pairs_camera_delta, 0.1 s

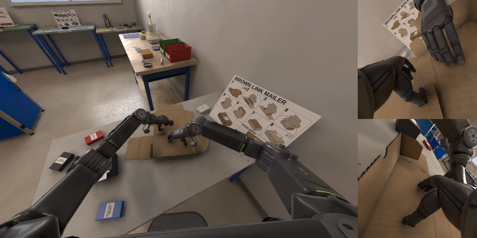R -7 137 683, -2 67 74, -97 -19 15, 81, tips 13 -7 102, 18 90 104, 3 90 105, -10 89 102, -23 88 86. L -74 57 750, 24 59 77, -90 43 -5, 29, tips 13 -10 91, 13 -68 91, 5 -37 62, -8 -34 55, -18 -33 50. Base. Camera 609, 0 -68 -74

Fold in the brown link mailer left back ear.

R: position x=+1 y=+7 z=+7 rotation rx=-0.7 ry=+1.0 rz=-0.9 thumb thumb_x=-1 thumb_y=+1 thumb_z=+0 index index_x=+0 index_y=+0 index_z=+0 middle middle_x=-1 middle_y=+2 middle_z=+1 ring ring_x=+0 ring_y=+0 ring_z=+0 little little_x=+0 little_y=+0 little_z=+0 | L: position x=-9 y=-10 z=-10 grip=-1 thumb thumb_x=+0 thumb_y=+0 thumb_z=+0 index index_x=+0 index_y=-1 index_z=+0 middle middle_x=+0 middle_y=+0 middle_z=+0 ring ring_x=+0 ring_y=+0 ring_z=-1 little little_x=-1 little_y=+0 little_z=-1 | base forward=+0 left=+0 turn_left=+0.0
